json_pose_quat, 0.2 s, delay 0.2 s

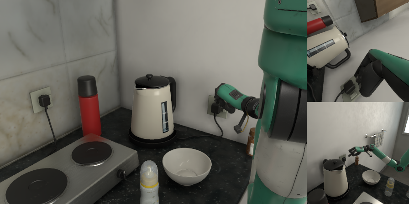R 672 -334 210, 77 -27 -58, 64 30 71, 0, tips 29 54 100, 26 59 153, 9 54 93. Camera -142 348 648, 83 -39 -39, -43 -90 -1
{"arm": {"position": [0.672, -0.334, 0.210], "rotation": [0.429, 0.569, 0.682, 0.164], "gripper": 0.000, "thumb": [0.029, 0.054, 0.100], "index": [0.026, 0.059, 0.153], "middle": [0.009, 0.054, 0.093]}}

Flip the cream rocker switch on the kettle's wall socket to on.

{"arm": {"position": [0.673, -0.367, 0.184], "rotation": [0.432, 0.573, 0.679, 0.156], "thumb": [0.030, 0.055, 0.100], "index": [0.026, 0.060, 0.154]}}
